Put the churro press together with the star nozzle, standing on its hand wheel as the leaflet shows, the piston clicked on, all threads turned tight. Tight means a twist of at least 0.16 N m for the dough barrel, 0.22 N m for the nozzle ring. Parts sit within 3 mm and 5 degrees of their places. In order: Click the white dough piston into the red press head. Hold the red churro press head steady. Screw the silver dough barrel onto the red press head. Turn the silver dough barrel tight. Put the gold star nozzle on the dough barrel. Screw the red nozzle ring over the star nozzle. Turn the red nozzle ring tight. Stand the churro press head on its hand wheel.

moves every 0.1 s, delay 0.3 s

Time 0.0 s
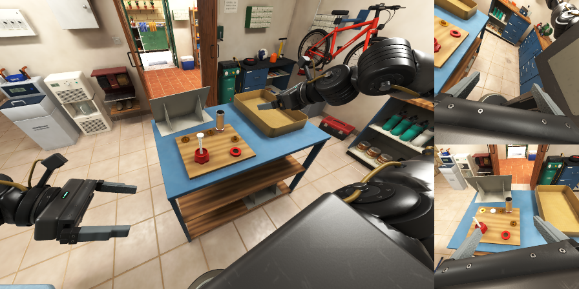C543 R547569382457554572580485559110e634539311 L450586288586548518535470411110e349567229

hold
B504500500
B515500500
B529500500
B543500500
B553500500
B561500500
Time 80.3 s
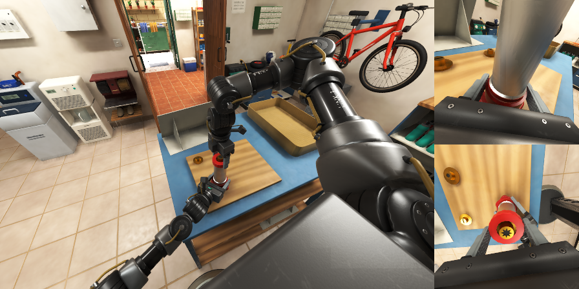C543 R501623353500600500544500410068e557532359 L504658357548526584587500451073e429638250

R501500500500563500500
R501500500500559500500e501503501
R501500500500539500500
hold
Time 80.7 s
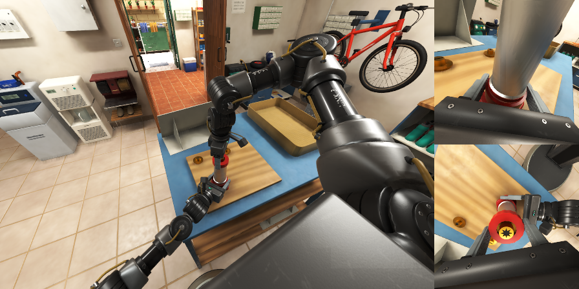C543 R501623353500600500462500407068e557530358 L504657357548525584587500451073e430638250

hold
hold
R500499500500498499512
R500499500500491499500
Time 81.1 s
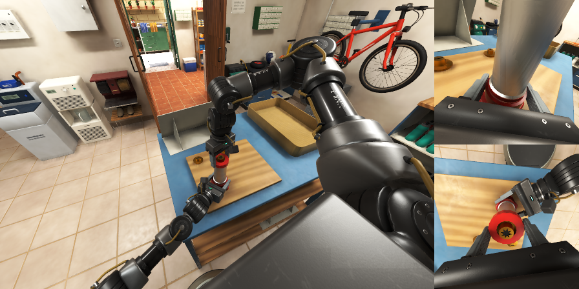C543 R501623353500600500426499433068e557531359 L504658357548525584587500451073e430638250

R500499500501472500500
R500500499501452500500
R500500499500440500500e497494498
R500500500500438500500
R499499500500437500500
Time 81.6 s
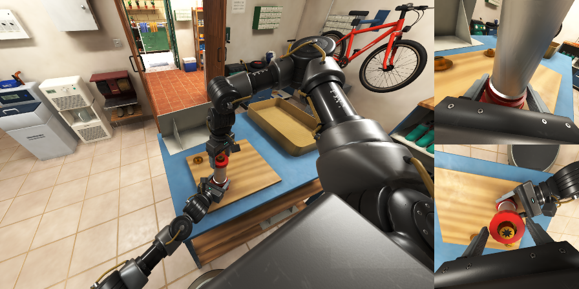C543 R501623353500600500437500423080e557531359 L503658357548525584587500451073e429638250

R500500499500437500500
R500500499500437500500e497494498
R500500500500437500500
R499499500500437500500
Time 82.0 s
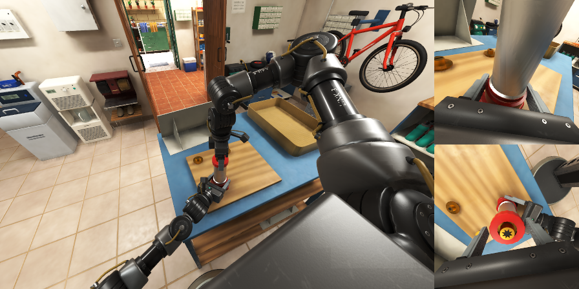C543 R501623353500600500514500401080e557529358 L504658357548525584587500451073e429638250

R500500500500437500500e498495499
R500500500500437500500
R500500500500438500500
R500499500500438500500e499495498
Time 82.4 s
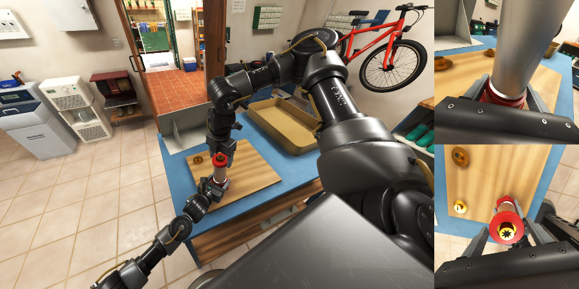C543 R501623353500600500584500445080e556527358 L503657357548525584587500451073e429638250

R500499500500438501500
R500500499500437501500
R500500499500437500500e498494498
R500500500500437500500
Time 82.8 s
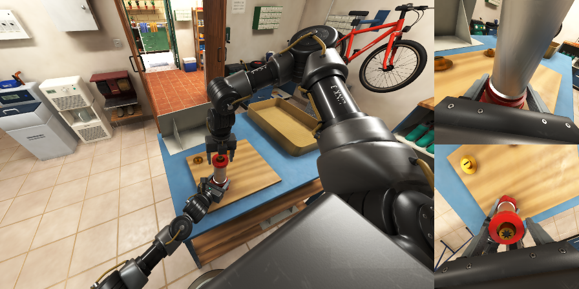C543 R501623353500600500596500527080e555526357 L503658357548525584587500451073e429638250

R499499500500438500500
R500500500500437500500e501502501
R500500499500437500500
R500500499500437500500
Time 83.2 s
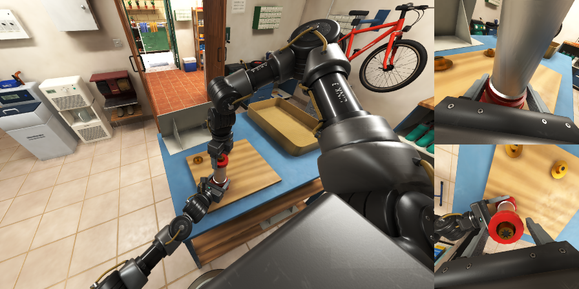C543 R501623353500600500543500590080e554523356 L503657357548525584587500451073e429638250

R499499500500437500500
R500500500500437500500
R500500500500441500500
R501500500500461500500
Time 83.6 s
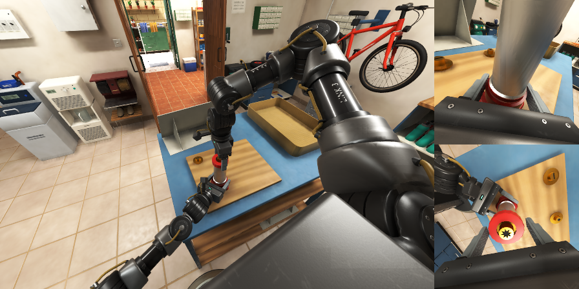C543 R501623353500600500461500592080e554524356 L503658357548525584587500451073e429638250

R500499500500484500500
R500500499500497500500
hold
hold
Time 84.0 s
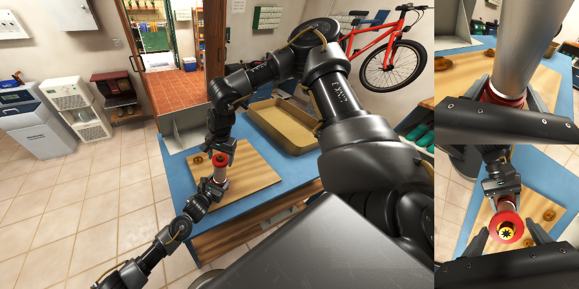C543 R501623353500600500409500541080e554523356 L503658357548525584587500451073e429638250

hold
R500500500500503500484
R500500500500509500500
R500500500500528500500
R500500500500547500500e502502501
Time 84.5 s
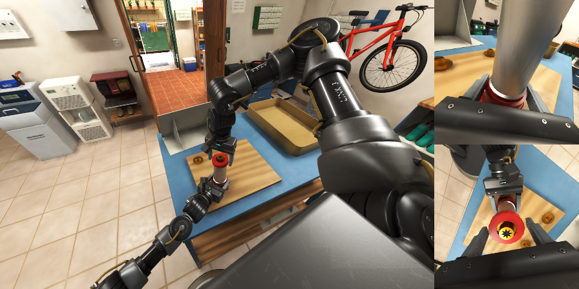C543 R501623353500600500408500538080e554523356 L503658357548525584587500451073e429638250

R500500500500559500492
R500500500500563500500
R500500500500563500500e502504501
R500500500500562500500
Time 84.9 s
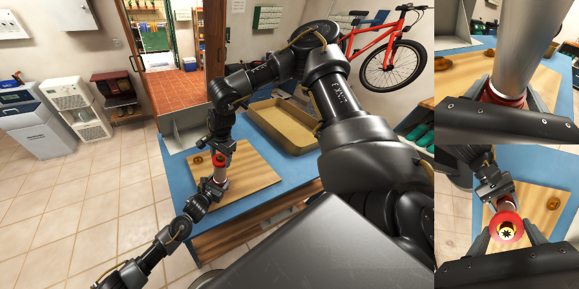C543 R501623353500600500433500574068e555524356 L503658357548525584587500451073e429638250

R500500500500563500500
R500500500501563500504
R500500500501562500500e500502501
R500500500501562500500
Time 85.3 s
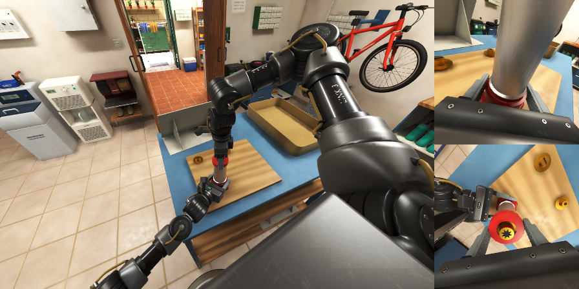C543 R501623353500600500511500599068e555525357 L503657357548525584587500451073e429638250

R500500500500562500500
R500500500500562500500
R500500501500563500500e501504501
R500500500500563500500
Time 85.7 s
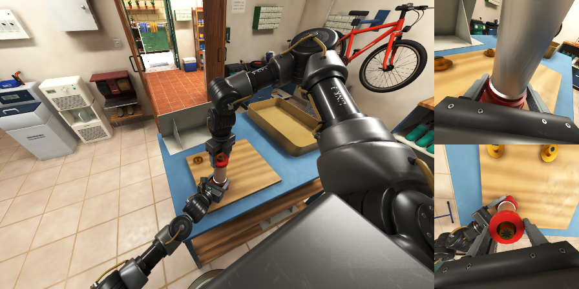C543 R501623353500600500582500557068e556528358 L503658357548525584587500451073e429638250

R500500500500563499500
R500500500500563499500e499503501
R500500500500562500500
R500500500500563500500
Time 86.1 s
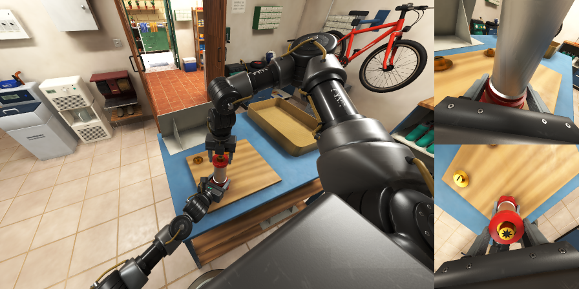C543 R501623353500600500597500476068e557530358 L504658357548526584587500451073e429637250

R500500500500563500500e501504501
R500500500500563500500
R501499500500562500500e498495498
R501499500500559500500e499493498
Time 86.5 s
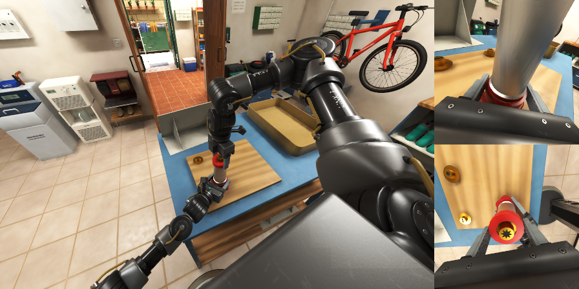C543 R501624353500600500547500411068e557532359 L503658357548525584587500451073e429638250

R500499500500539500500
R499499500500519500500
hold
hold
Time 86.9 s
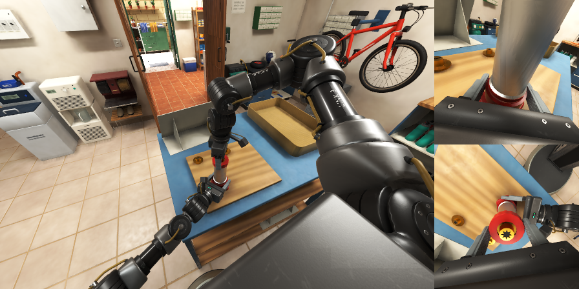C543 R501624353500600499470499405068e557531359 L504658357549525583586500449073e429637250

R500500500500517500500
R500500500500531500500
R500500500500529500500
R500500500500515500505
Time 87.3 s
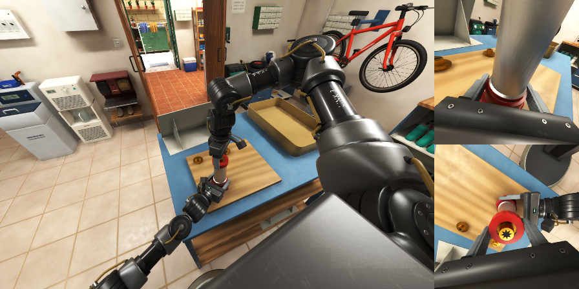C543 R501624353500600500462500408068e557531358 L504658357549525584586500450073e429637250

R500500500500505500490
hold
hold
hold
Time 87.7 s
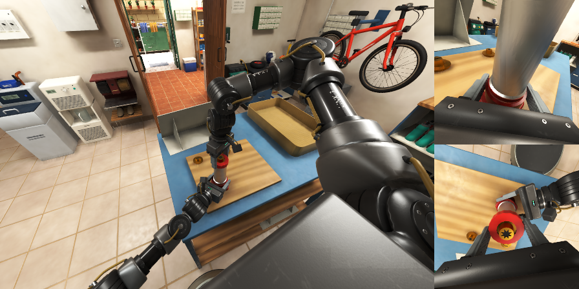C543 R501624353500600500438500422069e557532359 L504658357549525583586500449073e428637250

R500500500500502500504
hold
hold
R500500500500502500532 L499499500500498500535
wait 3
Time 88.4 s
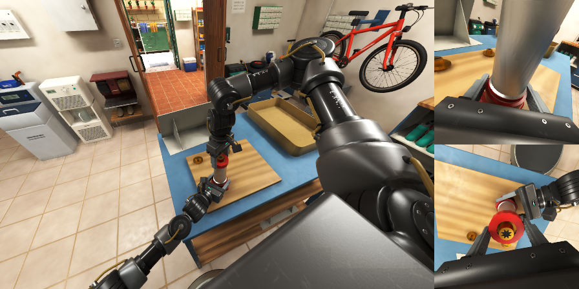C543 R501624353500600500437500422068e557532359 L504658357549525583586500449073e429637250

hold
hold
hold
hold
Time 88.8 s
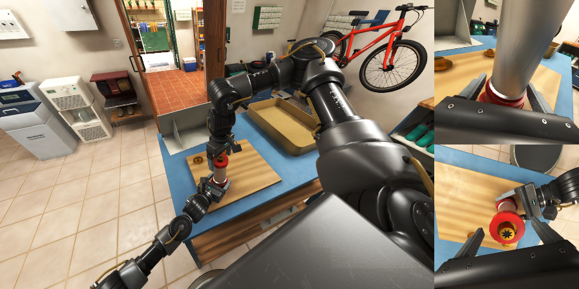C543 R501624353500600500436500423100e557532359 L503658357548525584587500450090e429638250

R500491500e500491497 L496498493
R500476500e503481494 L488494480
R501464498501499500500e506474491 L481490467
R502460493502496500500e508468488 L477485460
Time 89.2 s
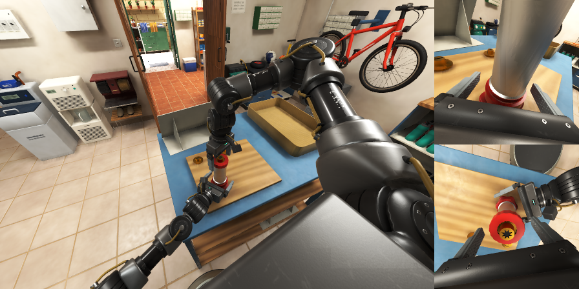C543 R501624353500600500436500423100e557532359 L503658357548525584587500451108e429638250

R505464489504489501500e511466486 L478479460
R507471487507480503500e515470486 L480472464
R510477485510474504500 L484471471
R511480483512471504500 L488475479
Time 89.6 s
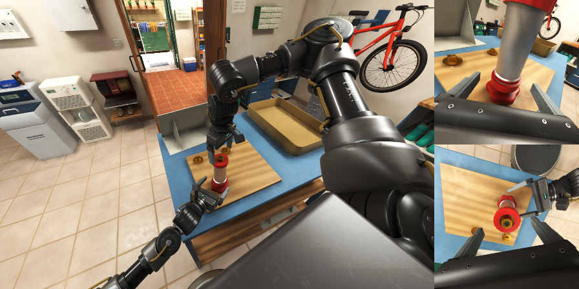C543 R502610352499600502439501421100e559523356 L496653345548526584587500451108e421641241

R511481483512472502500 L493483487
R509483484511475501500 L497491494
R506488488508482500500
R503495494504491500500
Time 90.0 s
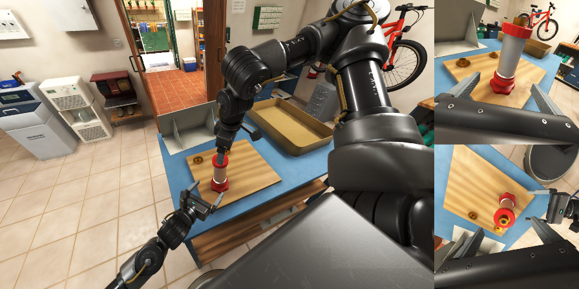C543 R505601346492599514469511405100e566513351 L490643334548525584587500451108e410641233

R501499499
hold
hold
hold
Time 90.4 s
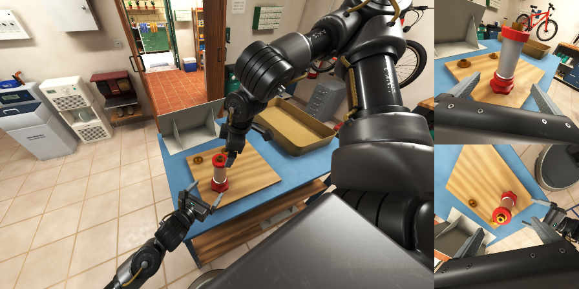C543 R508597342487597522490520403100e569509348 L490642333548525584587500451108e409641233

hold
hold
hold
hold
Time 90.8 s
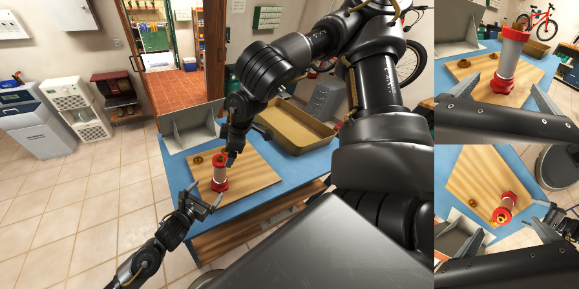C543 R508597342487597521489520403100e569509348 L490642333548525584587500451108e409641233

hold
hold
hold
hold
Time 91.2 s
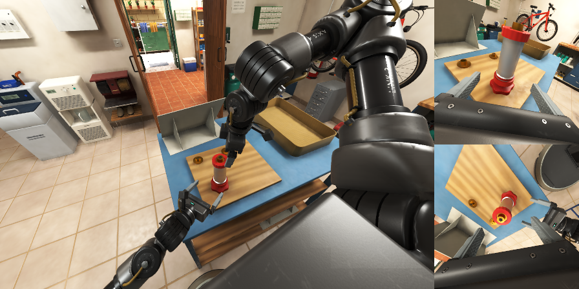C543 R508597342487597521489520403100e569509348 L490642333548525584587500451108e409641232

hold
hold
hold
hold
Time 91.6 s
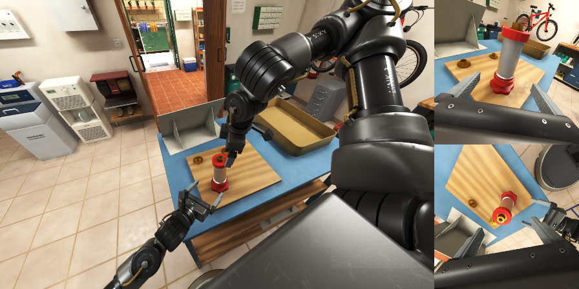C543 R508597342487597521489520403100e569509348 L490642333548525584587500451108e409641233

done
